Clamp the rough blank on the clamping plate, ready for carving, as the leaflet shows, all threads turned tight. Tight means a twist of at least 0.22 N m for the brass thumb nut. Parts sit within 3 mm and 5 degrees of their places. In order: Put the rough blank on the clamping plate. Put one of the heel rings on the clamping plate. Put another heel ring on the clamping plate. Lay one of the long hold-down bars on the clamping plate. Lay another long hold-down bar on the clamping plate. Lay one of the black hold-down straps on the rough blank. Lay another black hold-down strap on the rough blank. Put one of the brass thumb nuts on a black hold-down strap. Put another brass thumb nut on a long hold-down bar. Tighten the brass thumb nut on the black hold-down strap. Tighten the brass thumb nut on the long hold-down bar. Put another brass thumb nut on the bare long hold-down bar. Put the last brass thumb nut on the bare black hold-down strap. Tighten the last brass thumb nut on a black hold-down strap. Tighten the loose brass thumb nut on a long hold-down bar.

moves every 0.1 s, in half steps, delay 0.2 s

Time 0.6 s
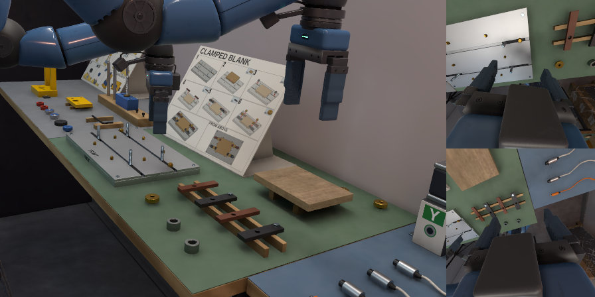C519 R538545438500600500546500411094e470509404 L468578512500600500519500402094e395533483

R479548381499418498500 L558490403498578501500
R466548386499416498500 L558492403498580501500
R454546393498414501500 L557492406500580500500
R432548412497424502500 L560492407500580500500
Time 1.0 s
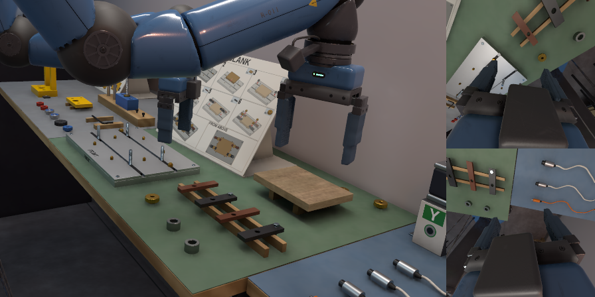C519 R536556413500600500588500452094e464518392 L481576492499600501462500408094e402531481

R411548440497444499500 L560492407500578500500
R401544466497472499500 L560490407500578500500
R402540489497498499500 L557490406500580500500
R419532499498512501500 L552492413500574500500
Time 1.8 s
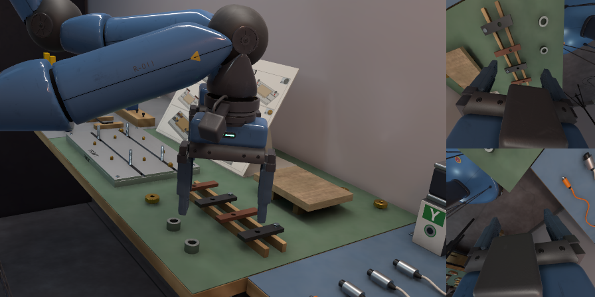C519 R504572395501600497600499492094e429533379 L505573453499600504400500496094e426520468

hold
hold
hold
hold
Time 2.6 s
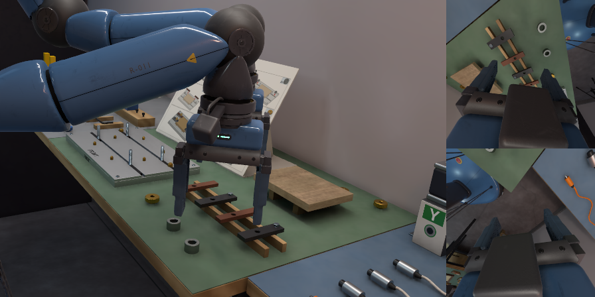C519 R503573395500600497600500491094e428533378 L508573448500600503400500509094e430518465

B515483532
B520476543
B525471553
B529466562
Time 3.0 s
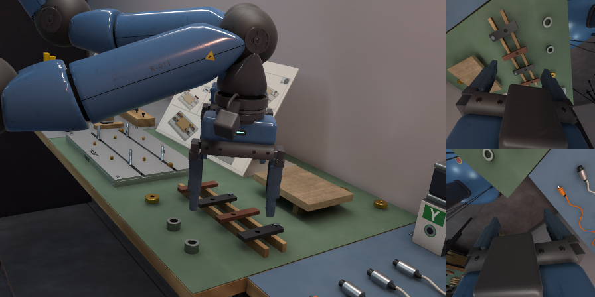C519 R510572401501600497600499499094e435533379 L511572454501600503400501502094e432518465

B532463568
B533462572
B534462574
B535461575
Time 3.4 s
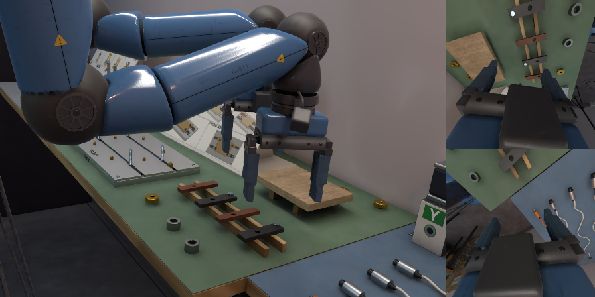C519 R532573420501600497598500521094e465533382 L521573472499600503402500479094e442518466

B534462573
B531464568
B528468561
B524471554
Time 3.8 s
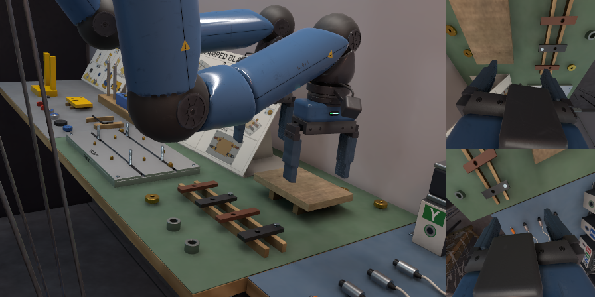C519 R549573445501600497591500542094e491533393 L526573493499600503409500458094e450518469

B519477544
B514483532
B509489520
hold
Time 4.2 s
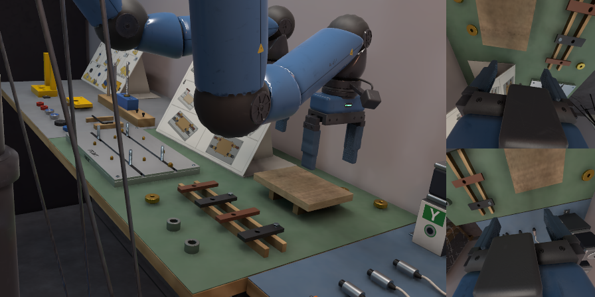C519 R555573460501600498584500553094e504533400 L527573505498600503415500447094e454518471

hold
hold
hold
hold
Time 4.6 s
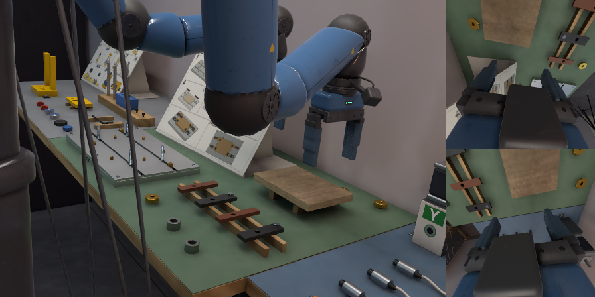C519 R556573463502600498583500555094e507533403 L526573507498600503417500445094e455518472

hold
hold
hold
hold
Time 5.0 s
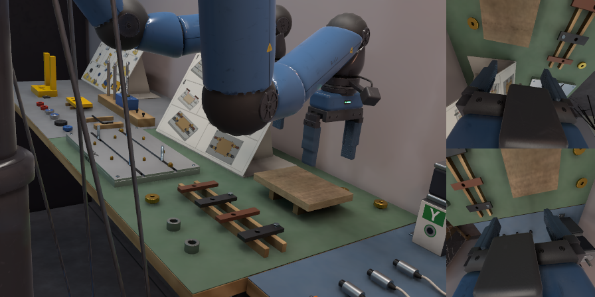C519 R556573463502600498583500555094e507533403 L526573507498600503417500445094e455518471

hold
hold
R500510500e500510500 L500510500e500510500
R500526500e500526500 L500526500e500526500
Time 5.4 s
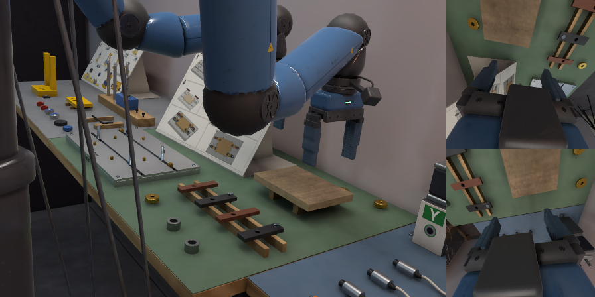C519 R556573463502600498583500555094e507533403 L526573507498600503417500445094e455518472

R500542500e500538500 L500542500e500538500
R500548500e499542498 L500548500e500542500
R500548500e499542498 L500548500e500542500
R500544500e500542500 L500544500e500540500
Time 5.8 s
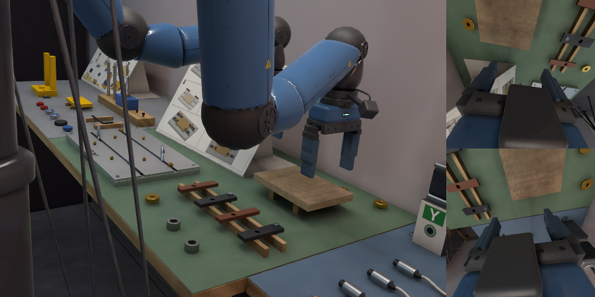C519 R556580463502600498583500555094e507538403 L526580507498600503417500445094e455523471

R500534500e501540502 L500532500e500540500
R500516500e502532503 L500516500e500532500
L500504500
hold
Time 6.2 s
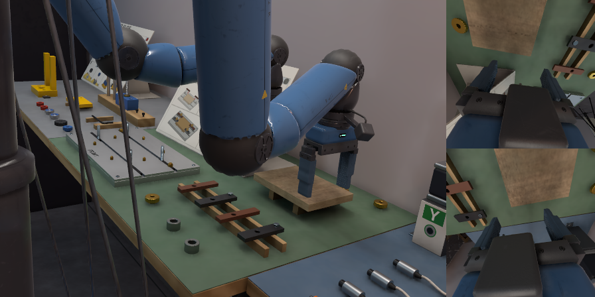C519 R556589463502600498583500555094e507547403 L526588507498600503417500445094e455532472

hold
hold
R503502501500500500460 L503500501500500500460
R520502512500500500460 L520500512500500500460
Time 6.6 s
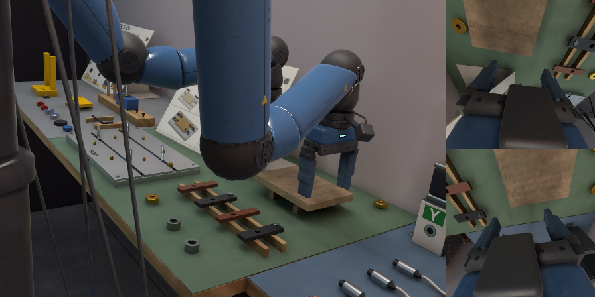C519 R556588463502600498583500555094e507549403 L526588507498600503417500445094e455533472

R541500523500500500460 L541500523500500500460
R544500526500500500460 L544502526
R537502521500500500460 L537502521
R520500512500500500464 L520500512500500500460
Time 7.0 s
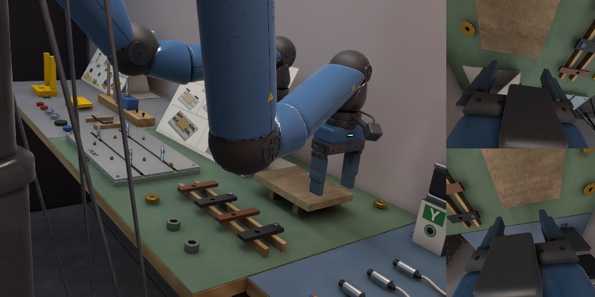C519 R563589467502600498583500555061e512548408 L533589511498600503417500445080e462527475

L504496503502500499460
hold
L499498498
L500500500
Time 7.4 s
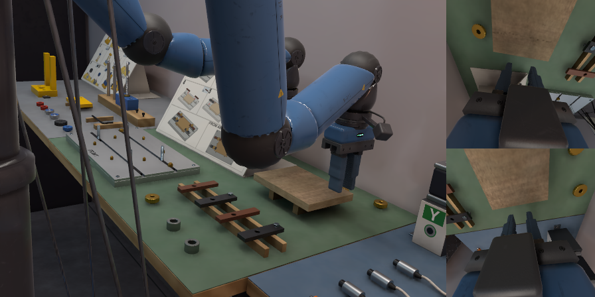C519 R565589468501600498583500555025e514547410 L536589513498600503417500445026e465525476

hold
hold
hold
hold
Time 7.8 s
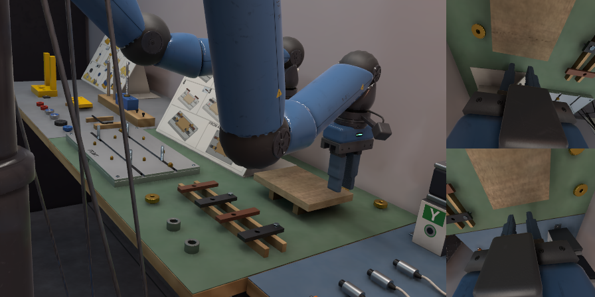C519 R565589468502600498583500555025e514547410 L536589513498600503417500445026e465525476

hold
hold
R500514500 L500514500
R501530502 L501530502
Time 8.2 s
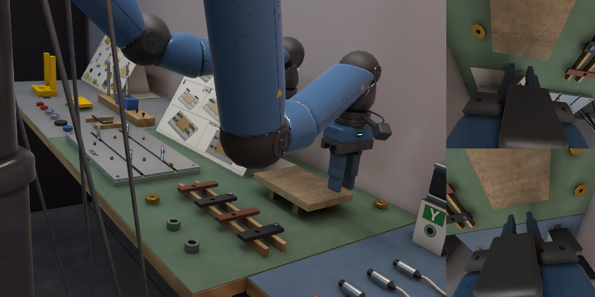C519 R565589468502600498583500555025e514547410 L535589513498600503417500445026e465525476

R501538502 L499538503497498499500
R500540500 L499540503
R499534498 L500534500500500500500
R499522498 L500522500
